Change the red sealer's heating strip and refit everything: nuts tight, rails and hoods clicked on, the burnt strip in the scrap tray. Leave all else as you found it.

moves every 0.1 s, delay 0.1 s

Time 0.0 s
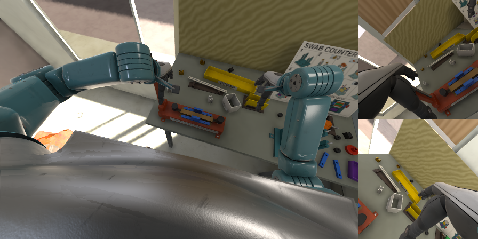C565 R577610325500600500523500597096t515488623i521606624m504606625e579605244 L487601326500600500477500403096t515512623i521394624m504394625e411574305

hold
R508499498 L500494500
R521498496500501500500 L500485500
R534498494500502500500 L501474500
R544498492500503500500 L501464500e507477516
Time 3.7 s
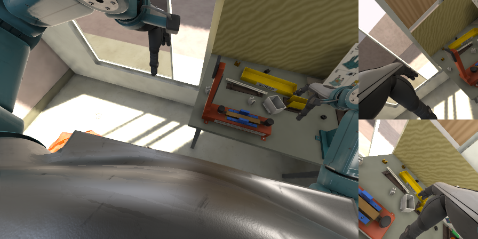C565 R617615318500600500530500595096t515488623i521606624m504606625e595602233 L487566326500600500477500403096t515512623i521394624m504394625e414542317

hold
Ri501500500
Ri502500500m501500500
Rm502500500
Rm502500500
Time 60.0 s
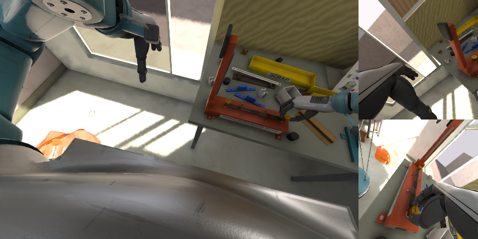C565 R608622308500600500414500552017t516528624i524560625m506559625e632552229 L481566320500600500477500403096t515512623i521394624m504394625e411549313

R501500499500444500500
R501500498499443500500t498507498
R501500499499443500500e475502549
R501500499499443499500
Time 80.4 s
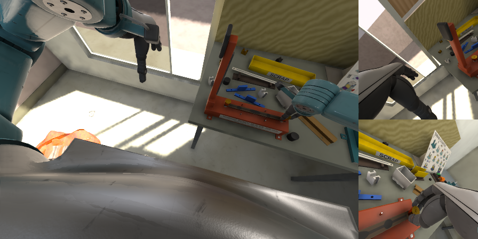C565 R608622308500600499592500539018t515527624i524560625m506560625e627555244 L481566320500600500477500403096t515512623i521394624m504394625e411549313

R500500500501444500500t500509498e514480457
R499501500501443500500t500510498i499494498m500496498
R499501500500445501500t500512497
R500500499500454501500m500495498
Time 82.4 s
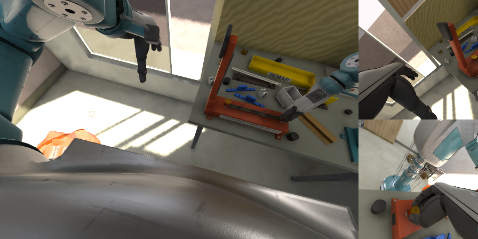C565 R608622308499600501416499446017t515528624i524560626m507560626e622550257 L481566320500600500477500403096t515512623i521394624m504394625e411549313

R501500500499447499500
R501498500499466499500
R500496500500487499500
R500493500
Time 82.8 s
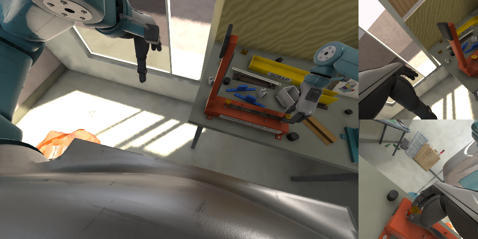C565 R608621307499600500462499408017t515528624i524560626m507560626e615549267 L481566320500600500477500403096t515512623i521394624m504394625e411549313

R500492500t500507499i499495498m499495498
R500490500
R501490500
R501493500t501509498m500496498
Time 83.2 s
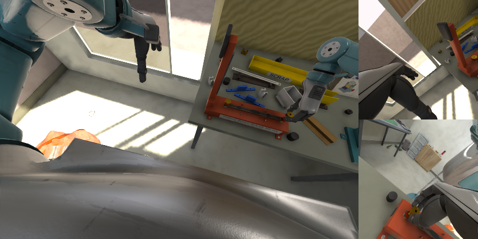C565 R608617307500600500462500407017t514527625i524559625m506560625e615547267 L481566320500600500477500403096t515512623i521394624m504394625e411549313

hold
hold
hold
R503500499500519500500t501508498i499496499m500497499
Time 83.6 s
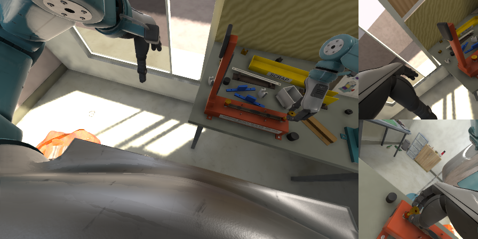C565 R608616307500600500462500408017t514527625i524559625m506560625e616546266 L481566320500600500477500403096t515512623i521394624m504394625e411549313

R507499498500539500500
R514498495500548500500e519500475
R519498494500549500500e521497469
R523499493500548500500e522498464
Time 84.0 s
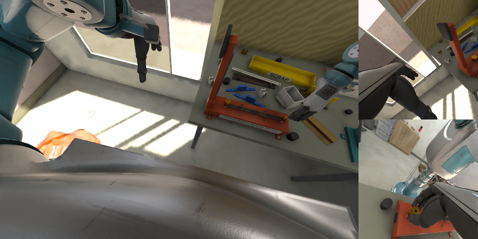C565 R612616306500600500420500441018t515527625i524559626m506560625e620547260 L481566320500600500477500403096t515512623i521394624m504394625e411549313

R525502492500548500500e521499460
R525507492500548500500e519499459
R523511493500548500500
R519516493500548500500
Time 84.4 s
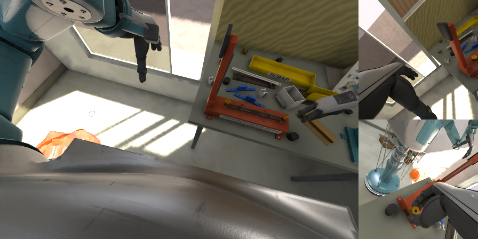C565 R622617303500600499400500508018t515527625i524559626m506560625e629546244 L481566320500600500477500403096t515512623i521394624m504394625e411548313

R517519495501548500500
R515522495501548500500
R513523496500547500500
R510521496500543500500
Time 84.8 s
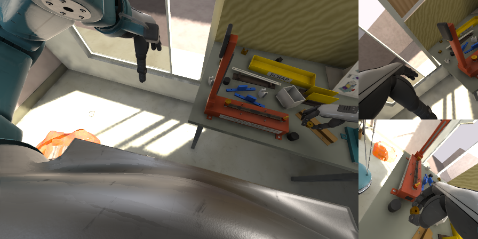C565 R630626301500600499430500571018t515527625i524559626m506560625e633546227 L481566320500600500477500403096t515512623i521394624m504394625e411548313

R508519497500539499500e501493484
R506517498501534499500e501492493
R505513499501527500500
R503512499501518501500
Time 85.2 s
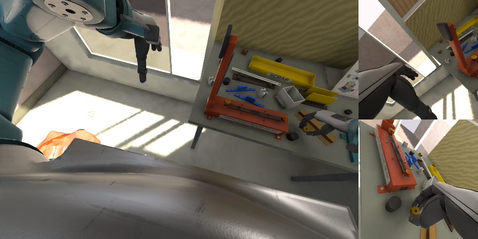C565 R633634300500600499477501597017t515527625i524559626m506560625e634544220 L481566320500600500477500403096t515512623i521394624m504394625e411549313

R501513500
R500512501500502500500t502506499i499497499m500497499
R500508501
R500504500
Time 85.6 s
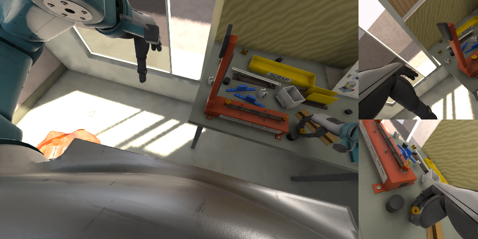C565 R634639300500600500488500599018t515527625i524559626m506560625e634545221 L481566320500600500477500403096t515512623i521394624m504394625e411549313

R500502500i499496499
hold
Rt500507499
Rt500508498
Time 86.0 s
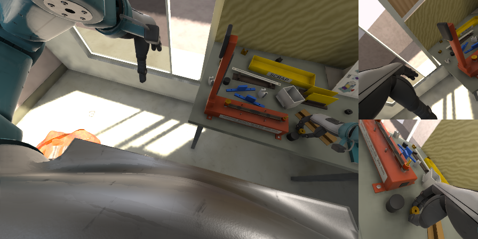C565 R634639300500600500488500599018t516527625i524559626m506560625e634545222 L481566320500600500477500403096t515512623i521394624m504394625e411549313

Rt500504499i500498499m500498499
Rt500501500i500499500m500499500
Rt500499500i500501500m500501500
Rt500498500i500502500m500502500
Rt500497500i500503500m500503500
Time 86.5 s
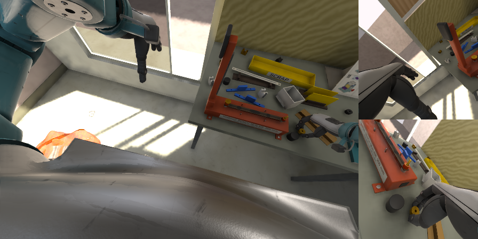C565 R634639300500600500488500599019t516526625i524560626m506560626e634545222 L481566320500600500477500403096t515512623i521394624m504394625e411549313

Rt500497500i500504500m500503500
Rt500492500i500512500m500511500
Rt500491500i500514500
Rt500491500i499513500
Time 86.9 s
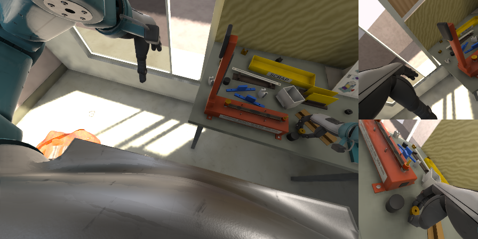C565 R634639300500600500488500599026t516524625i524564625m506565625e634545222 L481566320500600500477500403096t515512623i521394624m504394625e411549313

Rt499494500i499508499m500504500
R500496499m500503500
R500485499t499503500m500502500
R497474501500503500500t500506500i501498501m500499500
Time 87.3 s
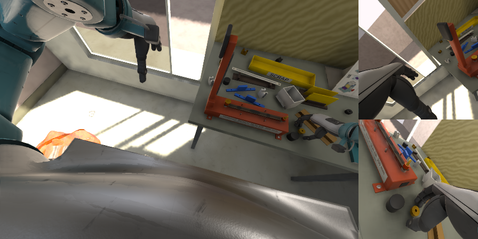C565 R634639300500600500488500599044t515515625i523577625m506573625e634545221 L481566320500600500477500403096t515512623i521394624m504394625e411549313

R491470503500508500500i501497501
R486470505500512500500i501496501
R479468508500515500500i500499500
R472466510500517500500t500505499i500498499m500497499
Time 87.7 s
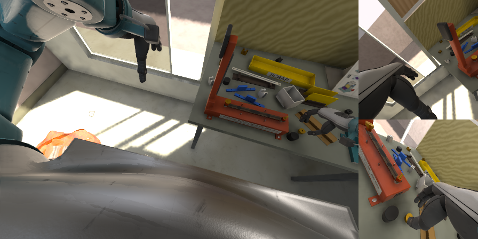C565 R630627301500600500498500600038t515521625i524575626m506572625e634541216 L481566320500600500477500403096t515512623i521394624m504394625e411549313

R464474513500518500500t500501500i500498500m500499500
R460486515500517500500t500505499i500497499m500498499
R464496514500514500500t500498500i500499500m500502500
R472502510501510500500
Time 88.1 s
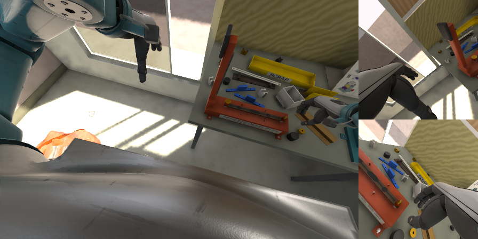C565 R616617306500600500522500597033t515523624i524572625m506570625e634541219 L481566320500600500477500403096t515512623i521394624m504394625e411549313

R484509505m500502501
R494514501500501501500
R500516500
R500515500
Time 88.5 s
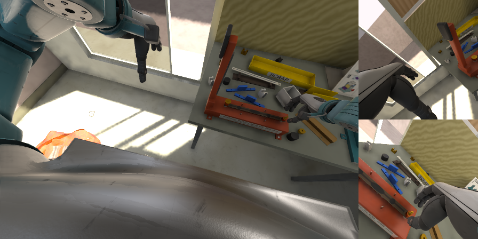C565 R608620308500600500531500595035t515522624i524572625m506572625e634543226 L481566320500600500477500403096t515512623i521394624m504394625e411549313

R500513500
R500509500
R500505499
hold
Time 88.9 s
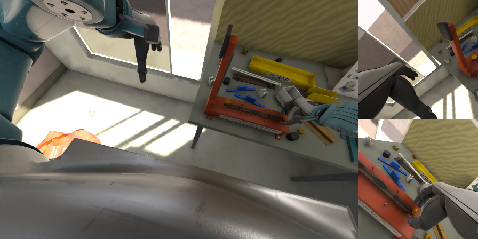C565 R608625308499600500531500595035t515522624i524572625m506572625e633545227 L481566320500600500477500403096t515512623i521394624m504394625e411549313

R500500500
hold
Rt500502500i500499500m500498500
Rt500505500i500496500m500495500
Rm500495500
Ri500496500m500495500
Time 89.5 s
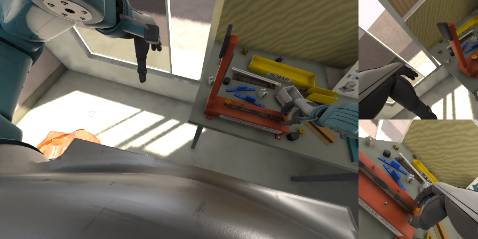C565 R608625308499600500531500595030t515524624i524570625m506569625e633545227 L481566320500600500477500403096t515512623i521394624m504394625e411549313

Rt500503501i500496501m500495500
Rt500503501m500495500
Rt500504500i500496500m500495500
Rt500506500i500493500m500495500
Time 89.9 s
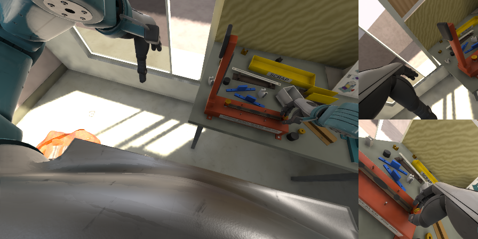C565 R608625308499600500531500595021t515528625i524566626m506563625e633545227 L481566320500600500477500403096t515512623i521394624m504394625e411549313

Rt500506500m500495500
Rt500505500i500494500m500495500
Rt500500499i500493500m500494500
Ri500493499m500494499
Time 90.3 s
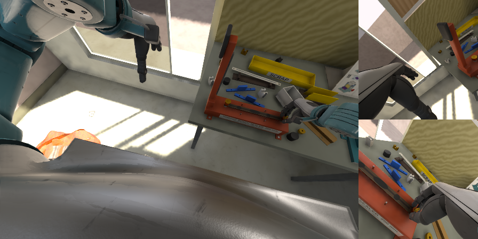C565 R608625308499600500531500595011t515532625i524558626m506558626e633545227 L481566320500600500477500403096t515512623i521394624m504394625e411549313

Ri500493499m500499499
Rt500507499i499498499m500498499
R500500500t501509499m500499499
R500494500m500498499
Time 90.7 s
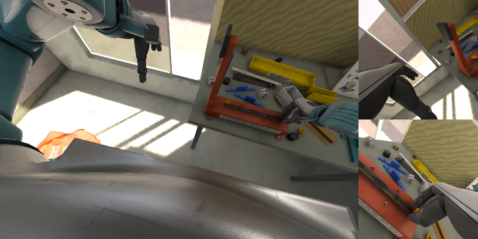C565 R608625308499600500531500595009t515531625i524555626m506556626e633545227 L481566320500600500477500403096t515512623i521394624m504394625e411549313

R500488500
R500485500
R500485500
R500484500
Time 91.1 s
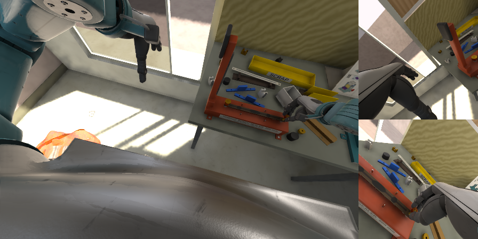C565 R608620308499600500531500595009t515532625i524556626m507557626e634544226 L481566320500600500477500403096t515512623i521394624m504394625e411549313

R502485501
R514490502
R528497504
R535511504
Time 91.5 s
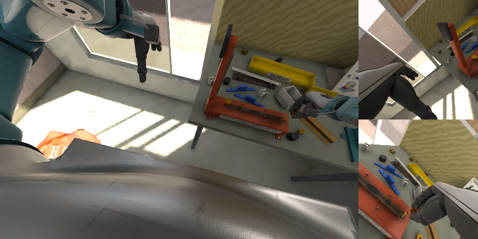C565 R612615309499600500531500595009t515532625i524556626m507557626e634542224 L481566320500600500477500403096t515512623i521394624m504394625e411549313

R533525504
R524536503
R514539502e498509515
R506534500
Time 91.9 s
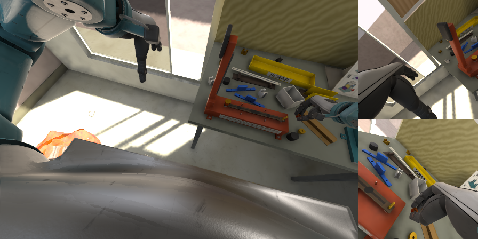C565 R624627310499600500531500595009t515533625i524556626m507557626e634544224 L481566320500600500477500403096t515512623i521394624m504394625e411549313

R502525501
R501520500
R500516500
R500511500
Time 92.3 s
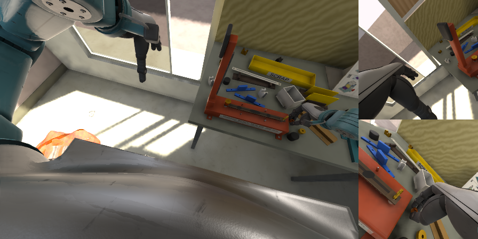C565 R625637311499600500531500595009t515533625i524556626m507557626e633547229 L481566320500600500477500403096t515512623i521394624m504394625e411548313

R500506500
hold
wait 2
Rt500503499i500498499m500499499
Rt500501500i500499500m500499500
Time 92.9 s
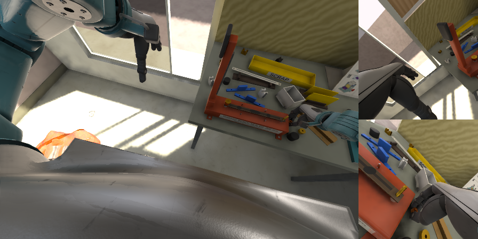C565 R625639311499600500531500595009t515532625i524556626m507557626e633548230 L481566320500600500477500403096t515512623i521394624m504394625e411548314

Rt500499500i500501500m500501500
Rt500498500i500502500m500502500
Rt500497500i500503500m500503500
Rt500496500i500504500m500503500
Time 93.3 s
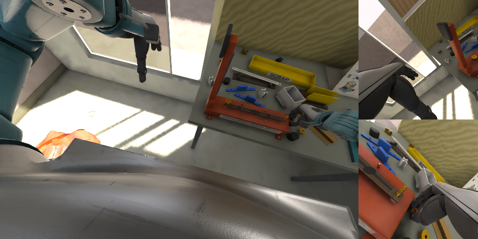C565 R625639311499600500531500595011t515532625i524557626m507558626e633548230 L481566320500600500477500403096t515512623i521394624m504394625e411548313

Rt500491500i500511500m500509500
Rt500484499i500518499m500516499
Rt500483500i500519499m499518499
Rt500485499i499516498m500512499
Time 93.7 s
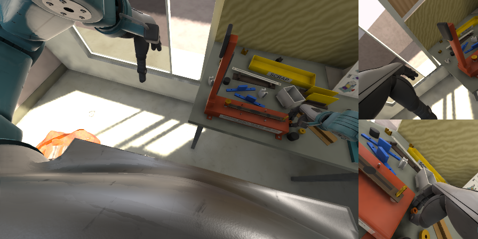C565 R625639311499600500531500595026t515526624i524566625m507566625e633549230 L481566320500600500477500403096t515512623i521394624m504394625e411548313

Rt500490499i499508499m500502500
Rt500498500i500501501m500499501
Rt500506501i500496502m500496501
Rt500506501
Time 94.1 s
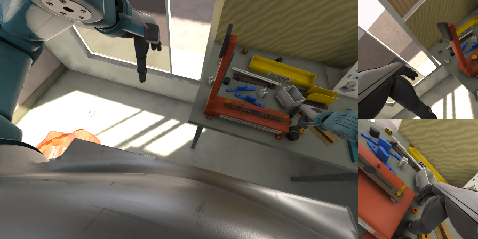C565 R625639311500600500531500595052t515512623i523581624m506577625e632549230 L481566320500600500477500403096t515512623i521394624m504394625e411548313

Rt500505500i500495500
Rt500500501i500498500m500499500
Rt500503500i500497500m500498500
Rt500504500i500498500
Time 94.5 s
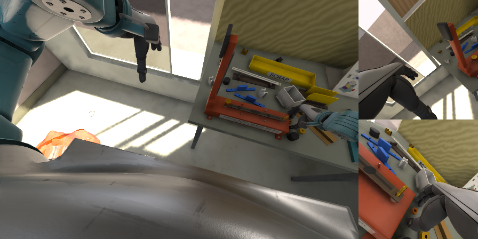C565 R625639311500600500531500595043t515518624i524577626m506574625e632549230 L481566320500600500477500403096t515512623i521394624m504394625e411548313

R500497499i500497499
R500488500t500504499
R500475501500502499500t500499500i500498500m500501500
R498463500500504499500t500499500
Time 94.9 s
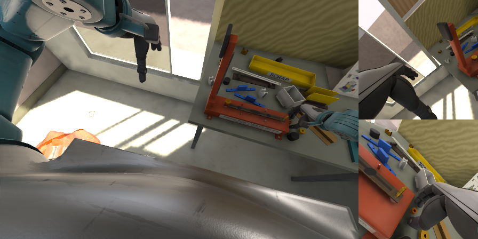C565 R625637310499600500531500595037t515521624i523574625m506572625e633548229 L481566320500600500477500403096t515512623i521394624m504394625e411548313

R491457500501506500500
R479457502502506500500
R467464505501506499500e500491506
R457474508501506499500
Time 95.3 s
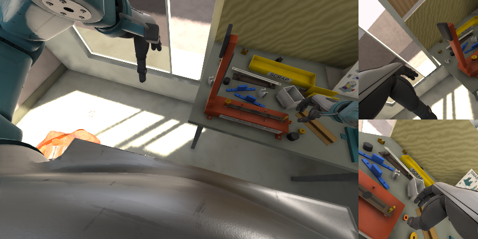C565 R621620311500600502538498593038t515521624i523573625m506573625e634543224 L481566320500600500477500403096t515512623i521394624m504394625e411548314

R450483510501507500500
R447491511501507500500
R447495512501506499500e487505547
R447498512501506499500
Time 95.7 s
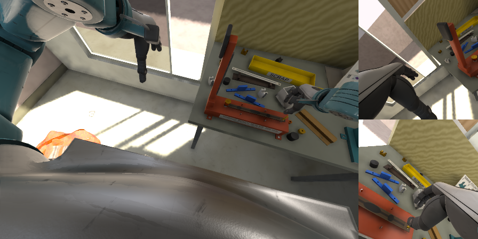C565 R601612315501600503547496588038t515521624i523573625m506573625e632543236 L481566320500600500477500403096t515512623i521394624m504394625e411549313

R447499513501506499500
R447501513501506499500
R447503513501507499500e466511551
R447504513501507500500e461510548
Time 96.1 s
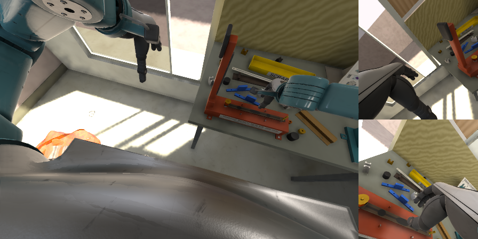C565 R578611320503600505554494584038t515521624i523573625m506573625e622547257 L481566320500600500477500403096t515512623i521394624m504394625e411549313

R450505512501506500500e459513541
R458507510501506499500e461513533
R469508508501505499500
R481508505501504499500
